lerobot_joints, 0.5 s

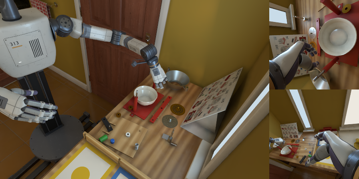R joints 59 42 -27 113 -102 73 -116, 542 -98 1228, -6 78 -63, 99 12 5, 96, tips 15 -12 123, 21 106 124, 4 106 125, -13 107 122, -28 104 102. L joints 41 64 -31 88 53 -75 -30, 576 533 977, -2 57 -82, -83 45 32, 28, tips 14 -25 125, 24 -69 125, 6 -68 125, -10 -40 66, -21 -39 59. Torso joints 727. Base. Camera 1022 -182 1686, -48 54 -69, 69 72 8
{"right_j1.pos": 59.3, "right_j2.pos": 41.8, "right_j3.pos": -27.5, "right_j4.pos": 112.5, "right_j5.pos": -101.8, "right_j6.pos": 73.0, "right_j7.pos": -116.2, "right_grip.pos": 100, "right_thumb_x.pos": 14.9, "right_thumb_y.pos": -12.0, "right_thumb_z.pos": 123.1, "right_index_x.pos": 21.1, "right_index_y.pos": 105.6, "right_index_z.pos": 124.2, "right_middle_x.pos": 3.9, "right_middle_y.pos": 106.3, "right_middle_z.pos": 125.3, "right_ring_x.pos": -12.6, "right_ring_y.pos": 106.7, "right_ring_z.pos": 121.6, "right_little_x.pos": -28.1, "right_little_y.pos": 104.4, "right_little_z.pos": 102.2, "left_j1.pos": 41.5, "left_j2.pos": 63.6, "left_j3.pos": -31.0, "left_j4.pos": 87.9, "left_j5.pos": 52.9, "left_j6.pos": -75.3, "left_j7.pos": -30.4, "left_grip.pos": 30, "left_thumb_x.pos": 14.4, "left_thumb_y.pos": -25.0, "left_thumb_z.pos": 124.6, "left_index_x.pos": 24.1, "left_index_y.pos": -68.6, "left_index_z.pos": 125.0, "left_middle_x.pos": 6.1, "left_middle_y.pos": -68.2, "left_middle_z.pos": 125.2, "left_ring_x.pos": -9.8, "left_ring_y.pos": -40.0, "left_ring_z.pos": 65.6, "left_little_x.pos": -21.4, "left_little_y.pos": -39.2, "left_little_z.pos": 59.3, "t1.pos": 726.5, "forward.pos": 0.0, "left.pos": 0.0, "turn_left.pos": 0.0}

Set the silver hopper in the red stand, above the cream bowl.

{"right_j1.pos": 59.3, "right_j2.pos": 41.8, "right_j3.pos": -27.4, "right_j4.pos": 112.5, "right_j5.pos": -101.7, "right_j6.pos": 73.0, "right_j7.pos": -116.3, "right_grip.pos": 100, "right_thumb_x.pos": 14.9, "right_thumb_y.pos": -12.0, "right_thumb_z.pos": 123.1, "right_index_x.pos": 21.1, "right_index_y.pos": 105.6, "right_index_z.pos": 124.3, "right_middle_x.pos": 3.9, "right_middle_y.pos": 106.3, "right_middle_z.pos": 125.3, "right_ring_x.pos": -12.6, "right_ring_y.pos": 106.7, "right_ring_z.pos": 121.6, "right_little_x.pos": -28.1, "right_little_y.pos": 104.3, "right_little_z.pos": 102.2, "left_j1.pos": 52.1, "left_j2.pos": 58.4, "left_j3.pos": -37.8, "left_j4.pos": 73.6, "left_j5.pos": 54.5, "left_j6.pos": -84.3, "left_j7.pos": -57.3, "left_grip.pos": 30, "left_thumb_x.pos": 14.6, "left_thumb_y.pos": -25.0, "left_thumb_z.pos": 124.6, "left_index_x.pos": 24.1, "left_index_y.pos": -68.7, "left_index_z.pos": 125.0, "left_middle_x.pos": 6.1, "left_middle_y.pos": -68.3, "left_middle_z.pos": 125.1, "left_ring_x.pos": -9.8, "left_ring_y.pos": -40.0, "left_ring_z.pos": 65.8, "left_little_x.pos": -21.3, "left_little_y.pos": -38.8, "left_little_z.pos": 58.9, "t1.pos": 726.5, "forward.pos": 0.0, "left.pos": -0.2, "turn_left.pos": 0.0}
